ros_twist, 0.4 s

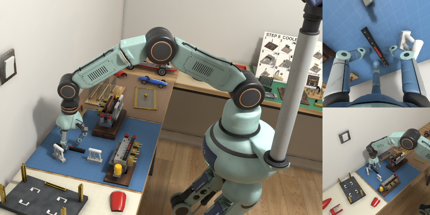R 614 -69 27, 1 0 -100, 99 12 1, 38, tips 0 -27 146, 23 13 147, -23 14 146. Base. Camera 589 962 851, -25 -81 -52, -97 21 14

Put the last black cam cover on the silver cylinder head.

twist: {linear: {x: 0.000, y: 0.000, z: -0.024}, angular: {x: 0.00, y: 0.00, z: 0.00}}
gripper: {position: 0.037}
thumb: {thumb_x: 0.000, thumb_y: 0.000, thumb_z: 0.000}
index: {index_x: 0.000, index_y: 0.000, index_z: 0.000}
middle: {middle_x: 0.000, middle_y: 0.000, middle_z: 0.000}
cmd_vel: {linear: {x: 0.000, y: 0.000}, angular: {z: 0.000}}
